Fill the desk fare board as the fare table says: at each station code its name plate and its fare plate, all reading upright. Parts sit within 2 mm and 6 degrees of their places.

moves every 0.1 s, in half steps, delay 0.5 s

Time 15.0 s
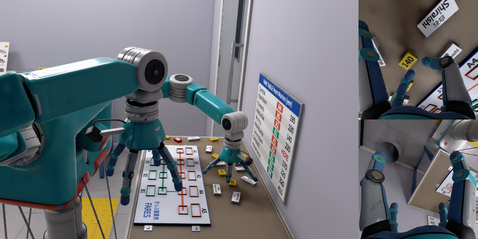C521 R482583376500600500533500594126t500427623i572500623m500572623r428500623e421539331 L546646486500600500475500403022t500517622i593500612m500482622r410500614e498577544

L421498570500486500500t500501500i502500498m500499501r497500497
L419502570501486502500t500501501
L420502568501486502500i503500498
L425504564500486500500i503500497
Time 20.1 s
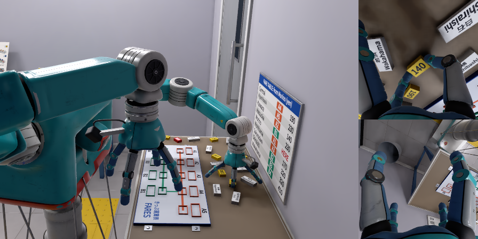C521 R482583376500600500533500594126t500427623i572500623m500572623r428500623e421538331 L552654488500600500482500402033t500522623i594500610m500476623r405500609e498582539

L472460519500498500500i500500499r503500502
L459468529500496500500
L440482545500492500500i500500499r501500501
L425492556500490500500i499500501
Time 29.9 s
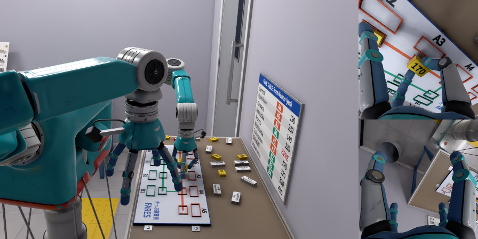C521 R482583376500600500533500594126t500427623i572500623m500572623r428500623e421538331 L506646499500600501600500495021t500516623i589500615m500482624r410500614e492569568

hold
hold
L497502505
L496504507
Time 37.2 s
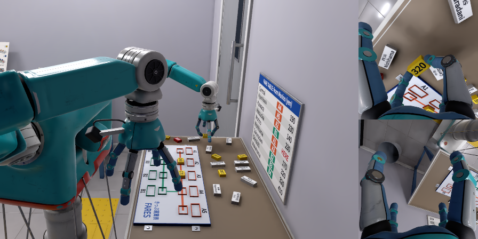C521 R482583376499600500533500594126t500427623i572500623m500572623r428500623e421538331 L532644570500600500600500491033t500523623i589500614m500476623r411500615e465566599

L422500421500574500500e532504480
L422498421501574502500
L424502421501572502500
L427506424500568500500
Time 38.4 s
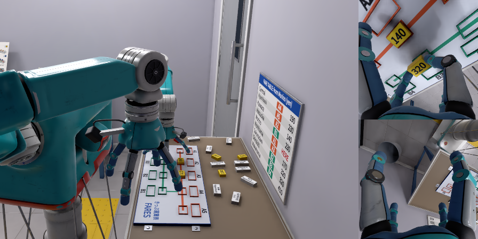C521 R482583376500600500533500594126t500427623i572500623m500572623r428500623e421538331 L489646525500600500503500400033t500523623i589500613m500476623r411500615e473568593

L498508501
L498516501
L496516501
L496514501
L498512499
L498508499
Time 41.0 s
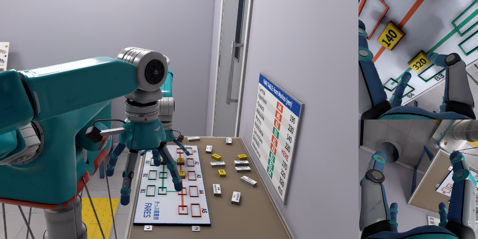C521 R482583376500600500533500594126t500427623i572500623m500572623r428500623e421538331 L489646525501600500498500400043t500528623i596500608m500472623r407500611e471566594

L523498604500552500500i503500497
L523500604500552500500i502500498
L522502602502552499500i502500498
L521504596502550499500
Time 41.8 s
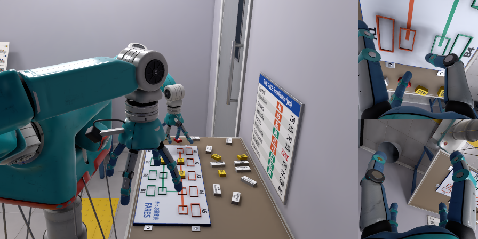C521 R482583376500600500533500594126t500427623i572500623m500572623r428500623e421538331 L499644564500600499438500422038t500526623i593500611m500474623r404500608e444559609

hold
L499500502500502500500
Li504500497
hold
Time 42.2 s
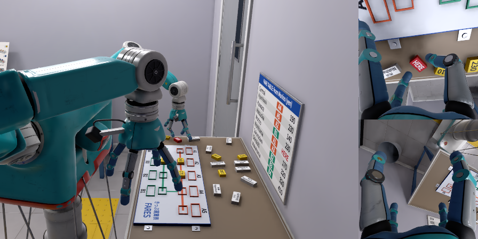C521 R482583376500600500533500594126t500427623i572500623m500572623r428500623e421538331 L503646580500600499418500442038t500526623i591500613m500474623r404500608e440558610

L496500499
L494510500i503500497
L494520500i503500497
L494524500i503500497
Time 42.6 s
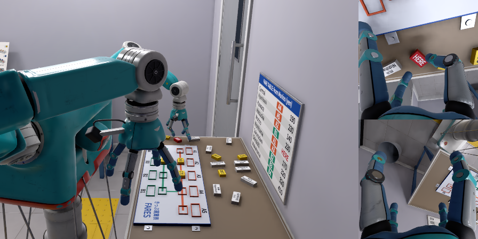C521 R482583376500600500533500594126t500427623i572500623m500572623r428500623e421538331 L503647581500600500417500445038t500526623i590500614m500474623r404500608e440559610

L496524501
L496518501
L496512501t500496500m500504500
L498506501t500488500i503500497m500512500
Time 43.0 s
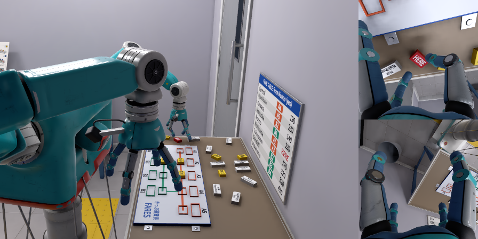C521 R482583376500600500533500594126t500427623i572500623m500572623r428500623e421538331 L503648581500600500417500445038t500526623i593500611m500474623r404500608e441559610

Lm500512500
Lt500497499m500503499
L496498501t500499499i502500498m500504498r502500502
Lt500497499i501500499m500505498
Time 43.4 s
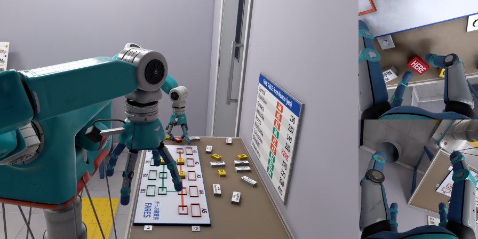C521 R482583376500600500533500594126t500427623i572500623m500572623r428500623e421538331 L503653581500600499417500445038t500525623i593500611m500474623r404500608e442561609

L496496501t500496499r503500503
L496490501i501500499m500504499r504500504
L498482499500498500500r504500503
L498472499500496500500r501500501
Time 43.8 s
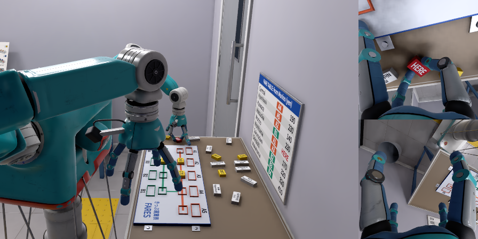C521 R482583376500600500533500594126t500427623i572500623m500572623r428500623e421538331 L503654581500600500417500445023t500517623i593500612m500482623r404500608e443561609

L497462497500492500500
L498462492500480500500
L498470486500462500500
L499482477500444500500
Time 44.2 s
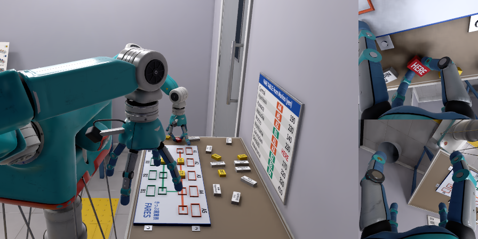C521 R482583376500600500533500594126t500427623i572500623m500572623r428500623e421538331 L503653581500600500417500445021t500517623i591500613m500482623r407500611e442560610

L500492471500430500500e541510490
L498498467499420498500e548510486
L500498466499416498500
L500498466500416500500
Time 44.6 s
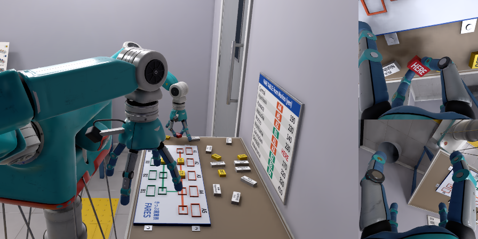C521 R482583376500600500533500594126t500427623i572500623m500572623r428500623e421538331 L503646580500600500424500435021t500517623i590500614m500482623r408500612e440558610

L500500466500416500500
L500500466498416501500
L498498467498416501500
L498498467500414500500
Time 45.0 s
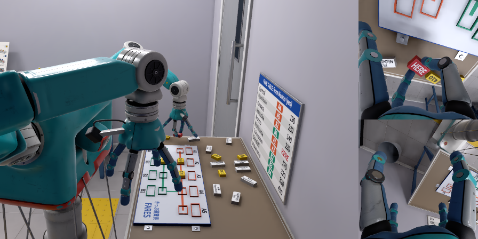C521 R482583376500600500533500594126t500427623i572500623m500572623r428500623e421538331 L503644573500600500467500405021t500517623i590500614m500482623r408500612e443558609

L500498465499414498500
L502498464499416498500
L500500466500416500500e552510478
L499502469500416500500
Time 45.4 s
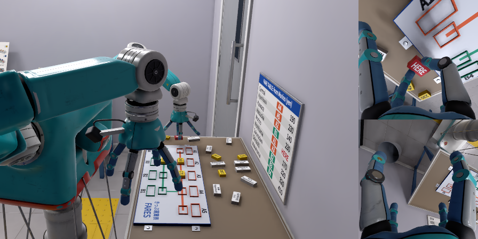C521 R482583376500600500533500594126t500427623i572500623m500572623r428500623e421538331 L504644566500600500529500404021t500517623i590500614m500482623r408500612e448560607

L499504469500420500500
L498506473498434501500
L498508480500448500500
L498506488500466500500
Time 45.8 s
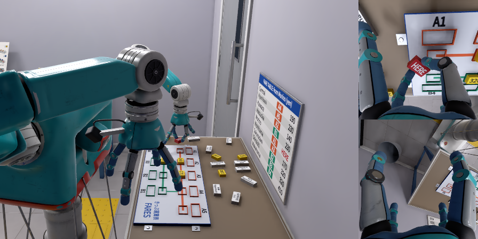C521 R482583376500600500533500594126t500427623i572500623m500572623r428500623e421538331 L504644558500600500579500439021t500517623i590500614m500482623r408500612e453561605

L498502494499484498500
L498500499499494498500
hold
hold
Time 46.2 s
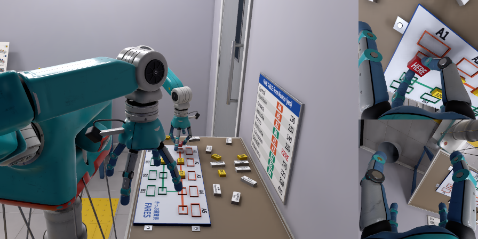C521 R482583376500600500533500594126t500427623i572500623m500572623r428500623e421538331 L505646552500600500599500488021t500517623i590500614m500482623r408500612e458562603

hold
hold
hold
hold
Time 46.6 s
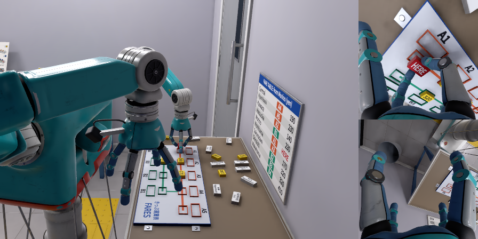C521 R482583376500600500533500594126t500427623i572500623m500572623r428500623e421538331 L505647551500600500600500501021t500517623i590500614m500482623r408500612e458563603

hold
L496506501
L496514501
L496516501
L496514501
L496510501
L496508501
hold
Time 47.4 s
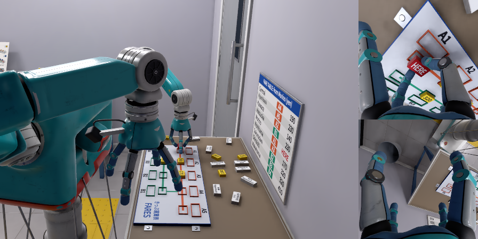C521 R482583376500600500533500594126t500427623i572500623m500572623r428500623e421538331 L505648551500600500600500500021t500517623i590500614m500482623r408500612e459563603

L498502501t500498499i502500499m500503499
Lt500499500i501500500m500501500
Lt500501500m500499500
L496500501t500503500m500498500
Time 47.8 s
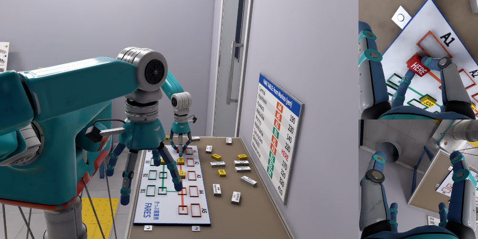C521 R482583376500600500533500594126t500427623i572500623m500572623r428500623e421538331 L505651551500600500600500500021t500517623i590500614m500482623r408500612e459565603

Lt500504500m500497500
Lt500505500m500496500
Li504500497m500496500r498500498
Lr497500498
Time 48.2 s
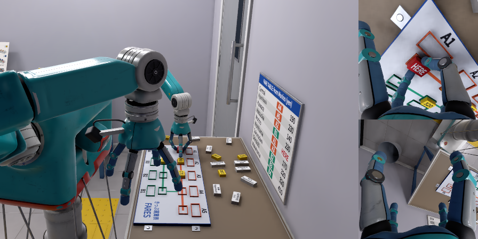C521 R482583376500600500533500594126t500427623i572500623m500572623r428500623e421538331 L505651551500600500600500500022t500517623i591500613m500482624r408500612e460565603

Lr497500497
Li504500497r497500497
Li503500497
L498494501i503500497
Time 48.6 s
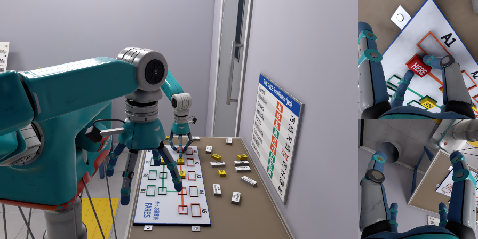C521 R482583376500600500533500594126t500427623i572500623m500572623r428500623e421538331 L505651551500600500600500500031t500522623i590500614m500478624r407500612e460565603

L498486501500498500500i503500497r499500499
L497476505
L499470511500498500500t500504500m500497500
L510472526500494500500t500512500m500488500
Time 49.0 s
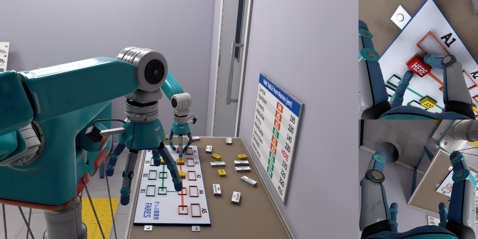C521 R482583376500600500533500594126t500427623i572500623m500572623r428500623e421538331 L505651551500600500600500500033t500522623i594500611m500477624r405500609e460565603

L520478546500488500500t500519500m500481500
L530486572500484500500
L537496589500480500500e506502498
L544502597500476500500e519506492
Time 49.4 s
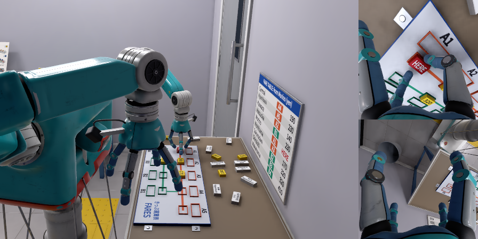C521 R482583376500600500533500594126t500427623i572500623m500572623r428500623e421538331 L505647552500600500600500501034t500524623i593500611m500476624r404500608e458563603

L543504596500476500500
L535506581500480500500
L527506563500486500500
L515504537501492498500
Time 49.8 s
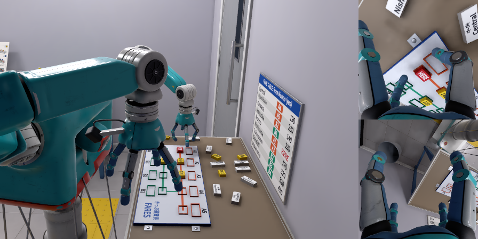C521 R482583376500600500533500594126t500427623i572500623m500572623r428500623e421538331 L512645566500600500599500513069t500542623i593500611m500459624r404500608e453561605

L505502517501496498500
L500500506
hold
hold
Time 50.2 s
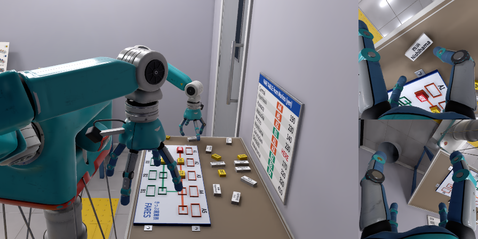C521 R482583376500600500533500594126t500427623i572500623m500572623r428500623e421538331 L521646583499600500596501528072t500542623i593500611m500457624r404500608e453562605

hold
L496510501500498500500
L496522501
L498526501
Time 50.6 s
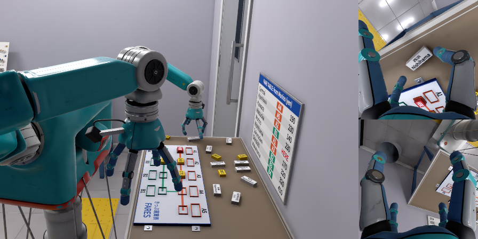C521 R482583376500600500533500594126t500427623i572500623m500572623r428500623e421538331 L522647586500600500596500529072t500542623i594500611m500457624r404500608e454563605

L498522501
L496518501
L496512499t500496500m500504500
L496506499t500488500m500512500
Lt500488500m500512500
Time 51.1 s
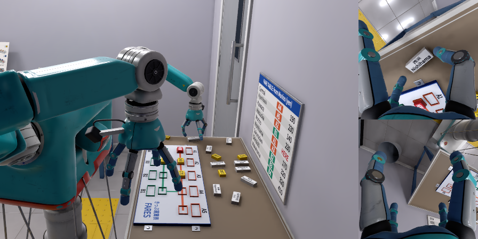C521 R482583376500600500533500594126t500427623i572500623m500572623r428500623e421538331 L522650586500600500595500530072t500542623i594500611m500457624r404500608e455564605

L496498501t500497499i502500498m500504499r500500501
Lt500498499i501500499m500504498r502500502
Lt500497499m500506498r505500504
L496496501i500500499m500505499r503500503
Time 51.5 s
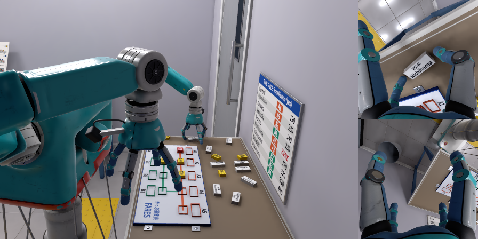C521 R482583376500600500533500594126t500427623i572500623m500572623r428500623e421538331 L522654586500600500595500530068t500540623i594500611m500459624r404500608e456566605

L496490501
L498482499i501500499
L496470495500502500500r499500499
L495460489500506500500
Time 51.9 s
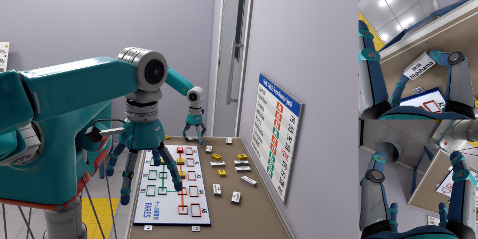C521 R482583376500600500533500594126t500427623i572500623m500572623r428500623e421538331 L522654586500600500595500530056t500534623i593500612m500466623r405500610e456566605

L495462470500518500500
L493470450500530500500
L491482423500546500500
L491492402500560500500
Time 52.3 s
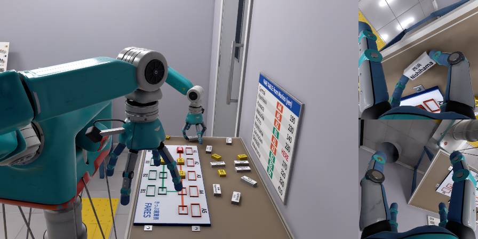C521 R482583376500600500533500594126t500427623i572500623m500572623r428500623e421538331 L522652586500600500595500530055t500534623i590500614m500466623r408500612e455564605

L490498392502568499500e568514463
L489498388500570500500e574512455
L489498386500568500500
L489498386500568500500
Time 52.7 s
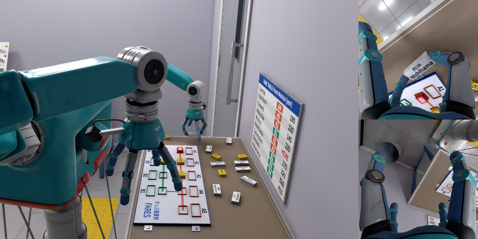C521 R482583376500600500533500594126t500427623i572500623m500572623r428500623e421538331 L521645577500600500599500514055t500534623i590500614m500466623r410500614e456563604

L489498386500570500500
L489498386500570500500
L489498386500568500500
L489500388500568500500
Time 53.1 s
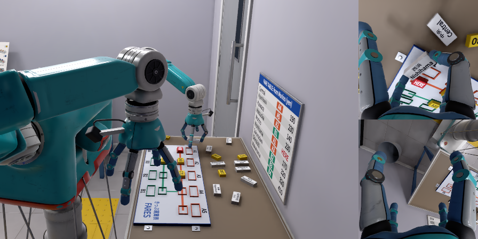C521 R482583376499600500533500594126t500427623i572500623m500572623r428500623e421539331 L520644554500600500593500464055t500534623i590500614m500466623r410500614e466563598

L490502390500568500500e568522413
L489504395500566500500e561520411
L490506411500554500500e549520419
L492508431498542501500
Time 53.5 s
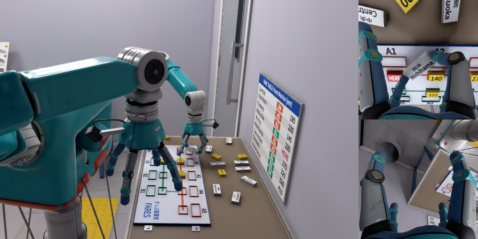C521 R482583376500600500533500594126t500427623i572500623m500572623r428500623e421538331 L518644529500600500562500422055t500534623i590500614m500466623r410500614e479567587

L494506458498526499500
L494500481499512498500
L496498495
hold
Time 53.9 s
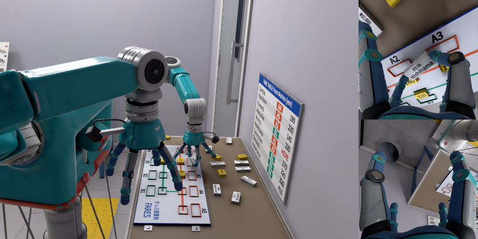C521 R482583376500600500533500594126t500427623i572500623m500572623r428500623e421538331 L516645506500600500517500402055t500534623i590500614m500466623r410500614e490569571

L496500501500500500500
L496498501
hold
hold
